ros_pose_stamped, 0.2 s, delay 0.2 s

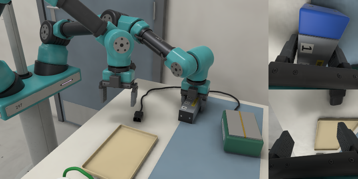R 659 -96 90, 6 -16 -99, 95 32 0, 94. L 847 135 15, 0 9 -100, 100 9 1, 63. Camera 1077 -651 498, -48 74 -47, 84 54 0
right_pose: {position: {x: 0.6589, y: -0.0956, z: 0.0905}, orientation: {x: 0.581, y: 0.809, z: -0.048, w: 0.072}}
right_gripper: {position: 0.0940}
left_pose: {position: {x: 0.8472, y: 0.1352, z: 0.0155}, orientation: {x: -0.673, y: -0.738, z: -0.031, w: 0.030}}
left_gripper: {position: 0.0628}

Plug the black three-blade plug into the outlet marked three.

right_pose: {position: {x: 0.6593, y: -0.0942, z: 0.0904}, orientation: {x: 0.581, y: 0.809, z: -0.048, w: 0.072}}
left_pose: {position: {x: 0.8476, y: 0.1355, z: 0.0163}, orientation: {x: -0.673, y: -0.740, z: -0.001, w: -0.006}}
left_gripper: {position: 0.0639}
